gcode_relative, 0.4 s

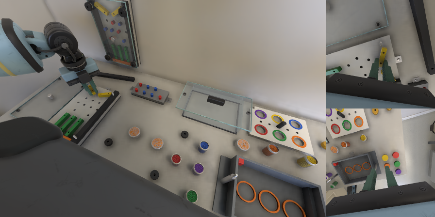R 373 -367 182, 0 0 -100, 0 -100 0, 26. L 443 447 36, 0 0 -100, 87 -49 0, 12. Base. Camera 210 30 429, 55 24 -80, 40 -91 0

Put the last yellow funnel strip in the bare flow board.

T2 G91 G1 X0.3 Y0.1 Z-3.2 A0.0 B0.0 C0.0 S7.1
